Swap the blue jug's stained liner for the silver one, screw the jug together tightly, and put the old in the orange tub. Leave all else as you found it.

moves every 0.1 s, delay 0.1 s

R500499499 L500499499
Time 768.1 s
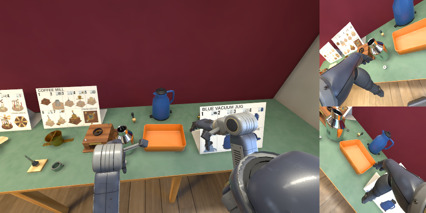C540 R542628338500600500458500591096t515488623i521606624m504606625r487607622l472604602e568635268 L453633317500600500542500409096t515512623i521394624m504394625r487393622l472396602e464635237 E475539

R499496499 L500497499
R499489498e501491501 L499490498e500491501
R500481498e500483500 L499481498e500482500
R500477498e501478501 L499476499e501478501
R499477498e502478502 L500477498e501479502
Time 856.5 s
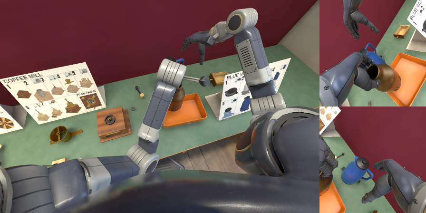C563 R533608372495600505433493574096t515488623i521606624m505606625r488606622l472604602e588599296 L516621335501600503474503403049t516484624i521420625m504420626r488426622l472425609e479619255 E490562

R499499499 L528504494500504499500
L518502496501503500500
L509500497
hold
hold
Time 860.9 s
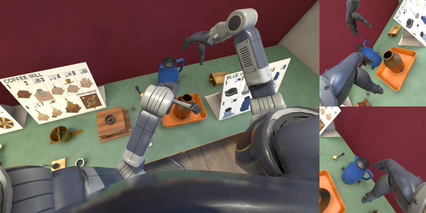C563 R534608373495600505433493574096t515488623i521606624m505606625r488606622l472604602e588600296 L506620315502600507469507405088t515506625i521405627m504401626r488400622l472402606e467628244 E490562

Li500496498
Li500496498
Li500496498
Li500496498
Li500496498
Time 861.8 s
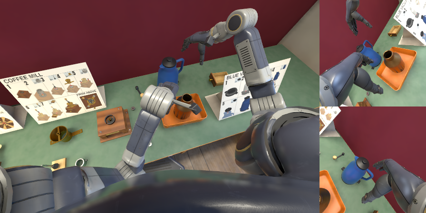C563 R533608373495600505433493574096t515488623i521606624m505606625r488606622l472604602e588599296 L506620315502600507469507405088t515506625i521405627m504401626r488400622l473403606e467628244 E490562

done
